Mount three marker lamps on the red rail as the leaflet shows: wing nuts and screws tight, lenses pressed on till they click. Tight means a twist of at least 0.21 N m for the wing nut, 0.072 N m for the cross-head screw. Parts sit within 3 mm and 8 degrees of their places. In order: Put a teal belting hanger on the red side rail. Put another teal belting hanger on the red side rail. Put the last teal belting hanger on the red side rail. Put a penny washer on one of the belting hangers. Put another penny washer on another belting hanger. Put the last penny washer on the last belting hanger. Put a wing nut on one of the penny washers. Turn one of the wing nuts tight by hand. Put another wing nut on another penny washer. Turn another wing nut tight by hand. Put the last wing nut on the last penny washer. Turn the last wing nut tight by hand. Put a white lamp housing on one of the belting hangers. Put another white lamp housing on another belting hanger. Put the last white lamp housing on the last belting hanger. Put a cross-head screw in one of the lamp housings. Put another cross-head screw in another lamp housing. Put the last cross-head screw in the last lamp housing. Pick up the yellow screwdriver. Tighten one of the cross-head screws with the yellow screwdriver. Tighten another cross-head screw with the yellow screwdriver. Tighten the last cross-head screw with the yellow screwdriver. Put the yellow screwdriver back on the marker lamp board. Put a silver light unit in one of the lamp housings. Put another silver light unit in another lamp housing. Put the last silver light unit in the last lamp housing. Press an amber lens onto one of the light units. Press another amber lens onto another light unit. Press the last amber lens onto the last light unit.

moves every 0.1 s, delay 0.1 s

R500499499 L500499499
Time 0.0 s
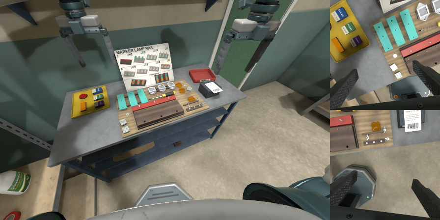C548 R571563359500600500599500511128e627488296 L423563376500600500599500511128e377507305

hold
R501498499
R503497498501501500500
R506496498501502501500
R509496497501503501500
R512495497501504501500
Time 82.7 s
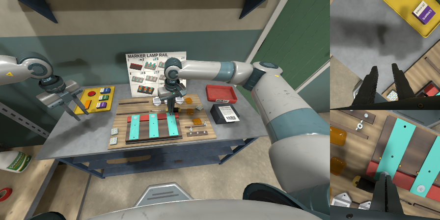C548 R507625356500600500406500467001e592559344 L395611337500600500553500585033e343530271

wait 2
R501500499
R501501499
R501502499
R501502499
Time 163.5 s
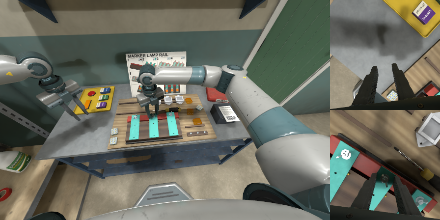C548 R482630353500600500575500566040e566564349 L395611337500600500553500585033e343530272

R501499499500433500500e499492501
R501499499500433500500
R501498499500433500500
R501499499500433500500
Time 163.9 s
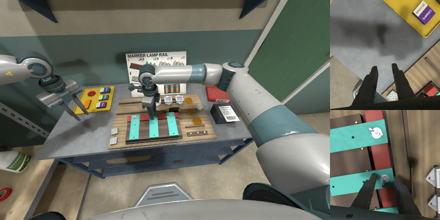C548 R482630353501600500510500599040e566562349 L395610337500600500553500585033e343530272

R500499499500433501500
R501499499500433501500e501496500
R501499499500433500500
R501499500500433500500
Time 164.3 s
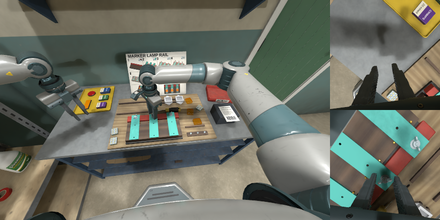C548 R482630353500600500424500565040e567560349 L395611337500600500553500585033e343530272

R501500499500433500500 L501499499
R501499500500433500500e498494501
R501499499501438500469
R501498499501476501500
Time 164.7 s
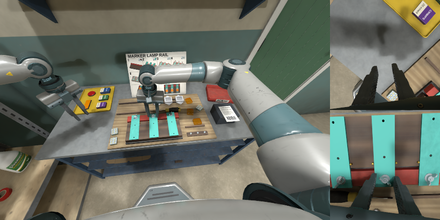C548 R482629354501600500401501487028e566557350 L395610337500600500553500585033e343530271

R501498499500521501500
R501498499500553501500
R501498499500565500500
R501498499500567500500e497502500
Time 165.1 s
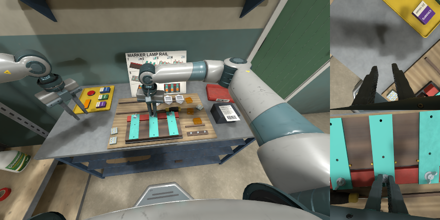C548 R482629353500600500402500521012e567558349 L395609337500600500553500585033e343530271

R501498499500567500500
R501498499500567500500
R501498499500568500500
R501498499500568500500
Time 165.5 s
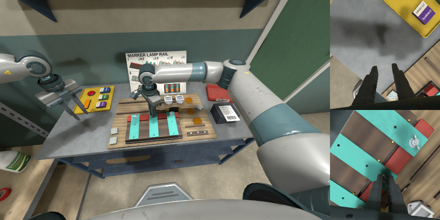C548 R482629353500600500462500592012e567560349 L395610337500600500553500585033e343530271

R501499499500567501500
R501498499500567501500e501505499
R501498499500567500500
R501498499500567500500
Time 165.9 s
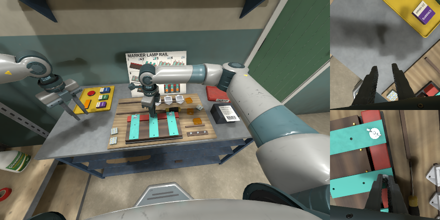C548 R482630353500600500545500589012e567563349 L395610337500600500553500585033e343530271

R501498499500567500500
R501498499500553500528e498503500
R501498499500511500500
R501499499500468500500
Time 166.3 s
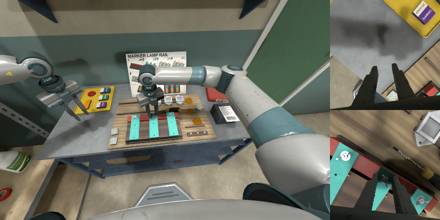C548 R482630354501600500588499548040e566564349 L395610337500600500553500585033e343530271

R501500499500442500500
R501500499500434500500
R501499499500433500500e499493501
R501499499500433500500
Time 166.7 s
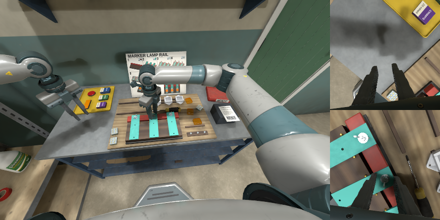C548 R482630353500600500539500592040e566563349 L395610337500600500553500585033e343530271

R501499499500433500500
R501499499500433500500
R501499499500433500500
R501499499500433500500e499495500
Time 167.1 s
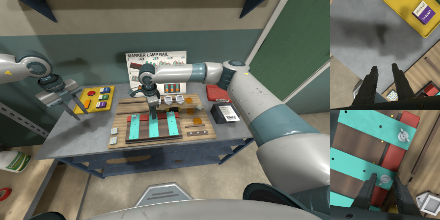C548 R482629353500600500457500590040e567560349 L395610337500600500553500585033e343530271

R501499499500433500500
R501499499500433500500
R501500499500433500500
R501499500500433500500e498494501
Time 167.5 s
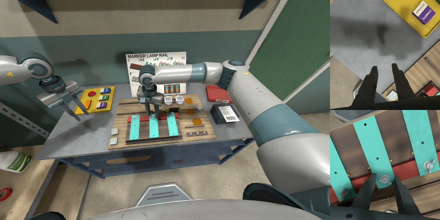C548 R482631353500600500401500516040e566560350 L395611337500600500553500585033e343530272

R501499500500445500500
R501498499500468501500
hold
hold
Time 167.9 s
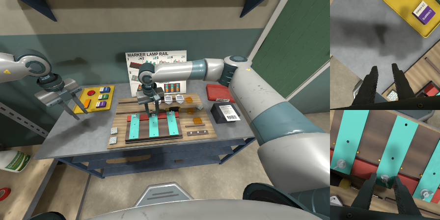C548 R482628353500600500406500467040e567556350 L395609337500600500553500585033e343530271

R501500499500500500500
hold
R501499500500513500469
R501499500500535500500
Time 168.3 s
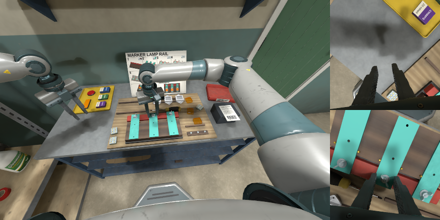C548 R482629353500600500405500468037e567556350 L395609337500600500553500585033e343530271

R501499499500555500500
R501499499500565500500
R501499499500567500500e499502500
R501499499500567500500
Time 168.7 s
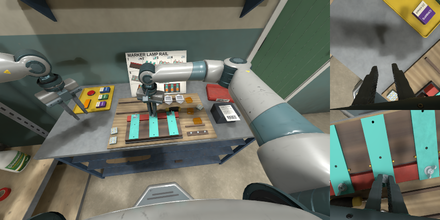C548 R482628353500600500406500534012e567558350 L395609337500600500553500585033e343530271

R501499499500567500500
R501499499500567500500
R501499499500567500500
R501499499500567500500e497502500
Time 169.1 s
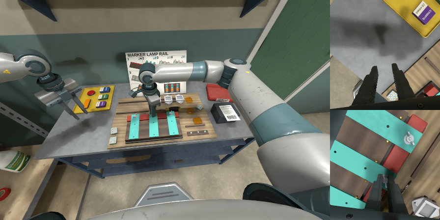C548 R482628353500600500474500597012e567559349 L395609337500600500553500585033e343530271

R501499499500567500500
R501499499500567500500
R501499499500567500500
R501499499500568500500
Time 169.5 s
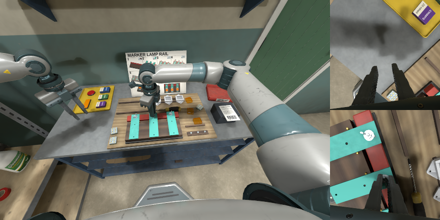C548 R482629353500600500555500583012e567560349 L395609337500600500553500585033e343530271

R501499499500565500528
R501499499500529500500e499501500
R501499499500483500500
R501499499500449500500
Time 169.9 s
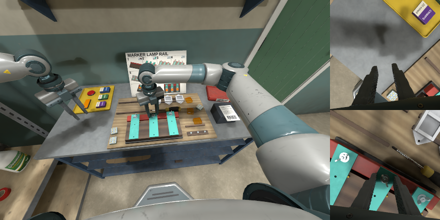C548 R482628354500600500584500554040e566561349 L395609337500600500553500585033e343530271

R501500499500436500500
R501499499500433500500
R501499499500432500500e501495500
R501499499500433500500
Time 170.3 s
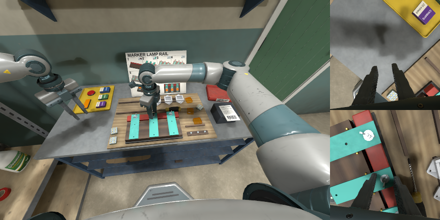C548 R482629353500600500527500596040e567560349 L395609337500600500553500585033e343530271

R501499499500433500500
R501500499500433500500
R501499499500433500500
R501499499500433500500e498494501
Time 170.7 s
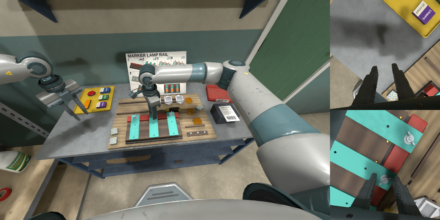C548 R482630353500600500437500577040e567560349 L395610337500600500553500585033e343530271

R501499500500433500500
R501498500500433500500
R501498499500433500500
R501499499500443501469
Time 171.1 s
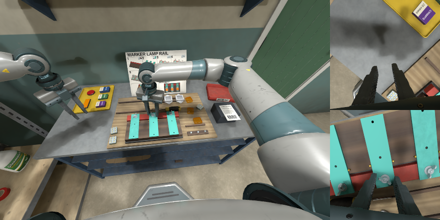C548 R482628353501600500400501503040e566556350 L395608337500600500553500585033e343529271

R501499499500485501500e499498500
R501499499500529500500
R501499500501557500500
R501499500501566500500
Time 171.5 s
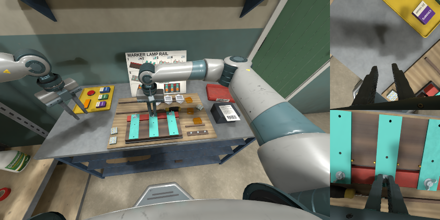C548 R482629353500600500401500515012e566557350 L395609337500600500553500585033e343530271

R501499500500567500500
R501499500500567500500e498503500
R501499499500567500500
R501499499500567500500
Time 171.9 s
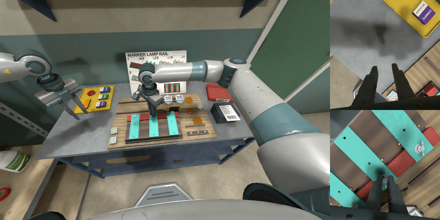C548 R482628353500600500438500578012e567558350 L395609337500600500553500585033e343530271

R501499499500567500500
R501499499500567500500
R501499499500568500500e498503500
R501499499500568500500
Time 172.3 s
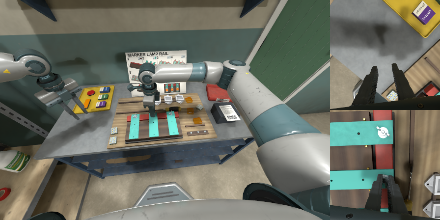C548 R482628353500600500518500598012e567560349 L395609337500600500553500585033e343530271

R501499499500567500500
R501499499500567500500
R501499498500546500528
R501499498500501500500
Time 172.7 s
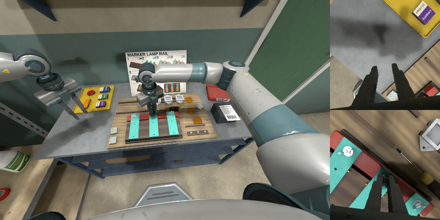C548 R482628353500600500588500547029e566561349 L395608337500600500553500585033e343529271

R501499499500460500500
R501499499500439500500e501495500
R501499499500434500500
R501499499500433500500
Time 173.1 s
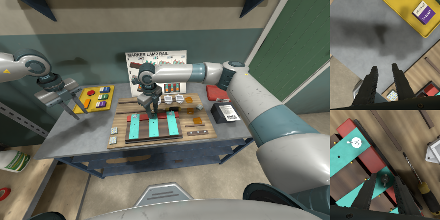C548 R482629353500600500545500589040e567561349 L395609337500600500553500585033e343530271

R501500499500433500500
R501499500500433500500e499494501
R501499499500433500500
R501499499500433500500
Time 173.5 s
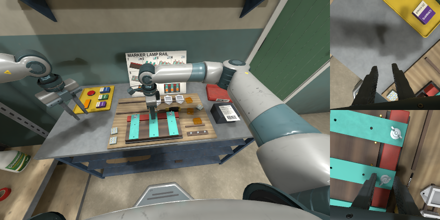C548 R482629353500600500472500596040e566559350 L395609337500600500553500585033e343529271

R501498499500433500500
R501499499500433500500e500496500
R501499499500433501500
R501499499500433501500
